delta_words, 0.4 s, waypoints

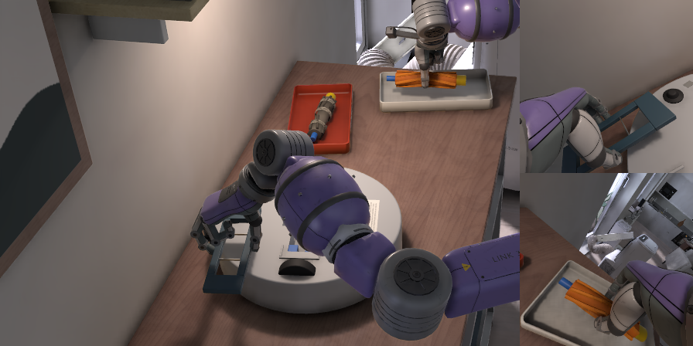R 263 1005 1678, -1 100 -3, 21 3 98, 18, tips 15 24 124, 15 69 126, 6 44 65, -10 41 58. L -145 926 1073, 0 100 0, 99 0 -16, 54, tips 15 -12 125, 24 -81 125, 6 -81 125, -11 -43 56. Base. Camera 1064, -6 59 80, 99 11 0

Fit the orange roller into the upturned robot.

R left 41 up 45 near 59 ccw 17 close 14t501515497i503485497m500501498r500501499 L right 0 close 15t503461490i498521496m500519495r500500500 B500500500
